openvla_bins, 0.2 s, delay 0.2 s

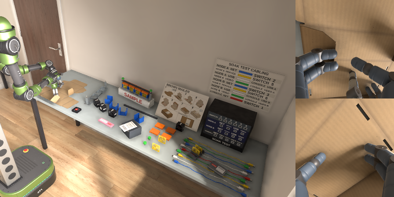R -859 -32 2027, -2 84 55, 35 52 -78, 73, tips 0 -45 145, 12 44 147, -12 45 146. L -869 -109 2114, 6 88 47, 88 18 -45, 22, tips 0 19 130, 12 -21 132, -12 -18 131. Base. Camera 1143, 7 -84 -54

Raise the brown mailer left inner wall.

128 128 128 128 128 128 146 128 128 128 128 128 128 128 128 128 94 111 121 128 130 129 88 128 128 128 128 129 128 128 128 128 128 128 128
